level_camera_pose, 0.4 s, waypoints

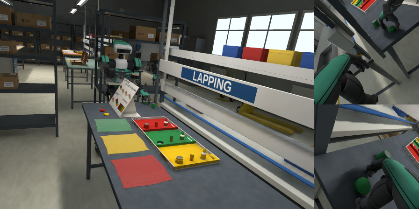R -57 619 2211, 1 100 1, 79 0 -61, 63, tips 15 8 124, 24 85 126, 6 86 125, -10 41 66, -22 39 59. L 23 489 2517, 0 100 0, -35 0 94, 66, tips 15 -6 124, 24 -87 125, 6 -87 125, -10 -40 66, -21 -39 59. Base. Camera 1491, 3 27 96, 99 -11 0
R486655803501600501579500439063t500500500i500500500m500500500r500500500l500500500 L506622879500600500465500594066t500500500i500500500m500500500r500500500l500500500 B500500500

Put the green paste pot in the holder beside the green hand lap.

R486657803501600501579500439063t500501500r500500499
